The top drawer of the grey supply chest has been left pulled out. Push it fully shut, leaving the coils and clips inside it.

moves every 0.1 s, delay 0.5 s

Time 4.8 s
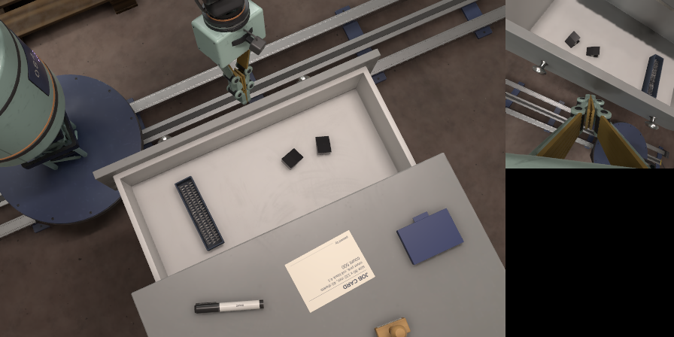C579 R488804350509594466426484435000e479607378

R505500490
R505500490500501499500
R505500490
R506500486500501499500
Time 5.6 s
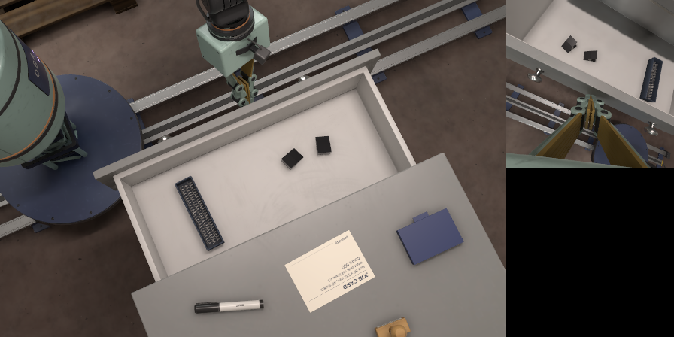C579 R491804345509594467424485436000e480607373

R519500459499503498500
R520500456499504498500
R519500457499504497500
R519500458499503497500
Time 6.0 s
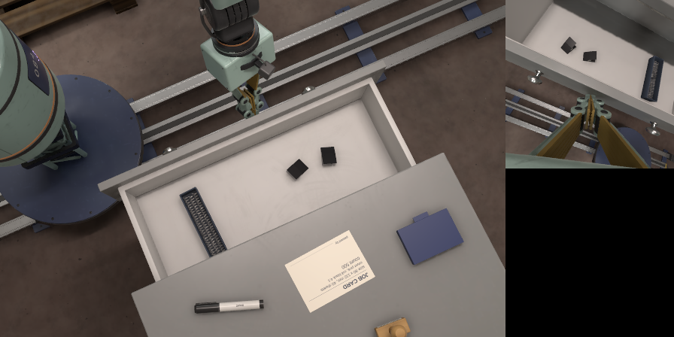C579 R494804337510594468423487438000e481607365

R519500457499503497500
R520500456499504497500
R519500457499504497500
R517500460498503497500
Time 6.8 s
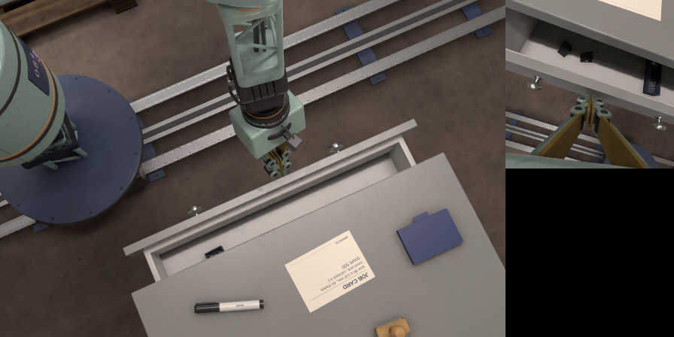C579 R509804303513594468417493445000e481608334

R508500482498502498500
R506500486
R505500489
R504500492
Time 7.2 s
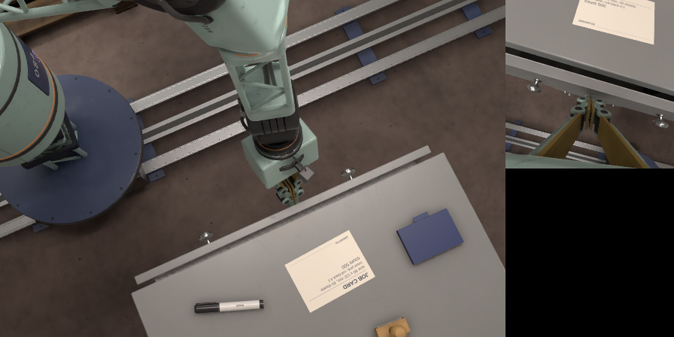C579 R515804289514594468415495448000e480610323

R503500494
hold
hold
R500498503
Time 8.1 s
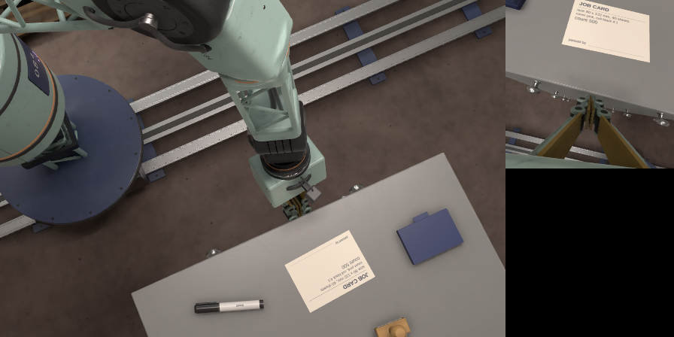C579 R519805281515593467414496450000e479611316

R484461533501499498540
R486459528501500499540
R489463520501500500540
R493469513501500500540
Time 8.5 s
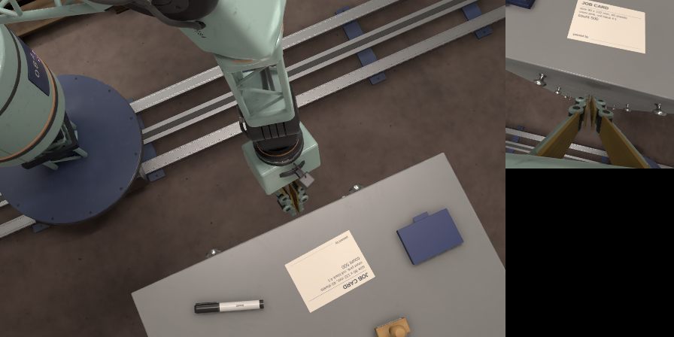C579 R516801288516593467413497450011e478607322

R496479507501500501540
R497486504501500501540
R499493502500500501540
R499498500500501501540
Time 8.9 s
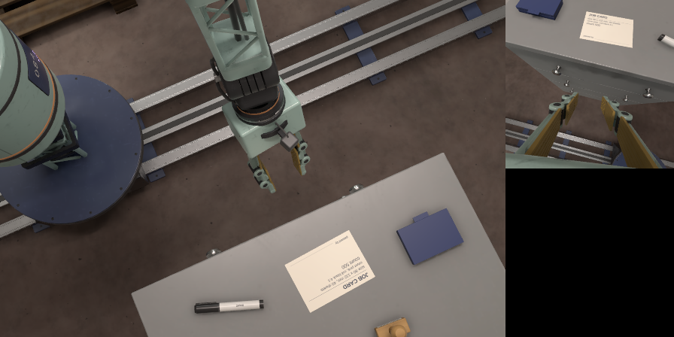C579 R510785302520592467414501449068e467591334

R501501500500501501536
R500501499500500500500
hold
R500500500
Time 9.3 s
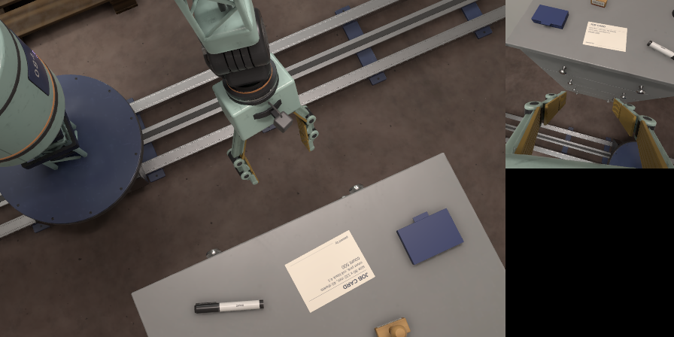C579 R508774306521592467414502449126e458582338

hold
hold
hold
hold
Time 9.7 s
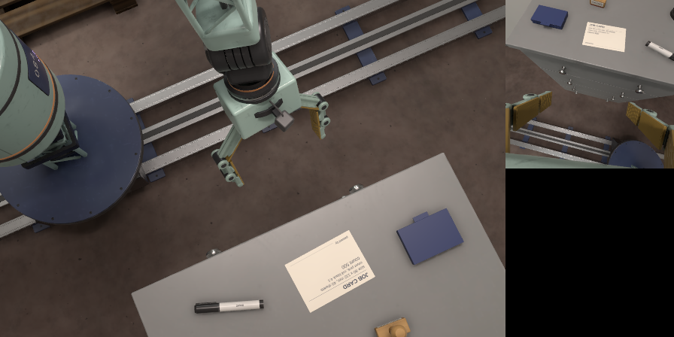C579 R508773306520592467414501450176e458582338

hold
hold
hold
hold
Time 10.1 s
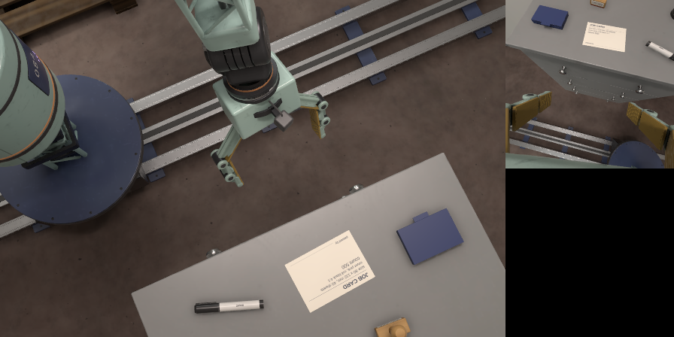C579 R508773306520592467414501449176e458582338

hold
hold
hold
hold
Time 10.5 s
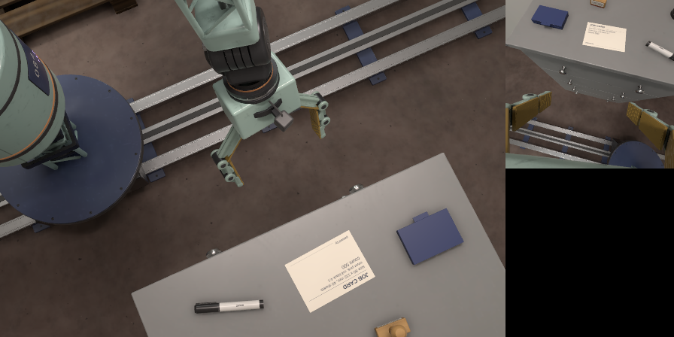C579 R508773306520592467414501449176e458582338

done
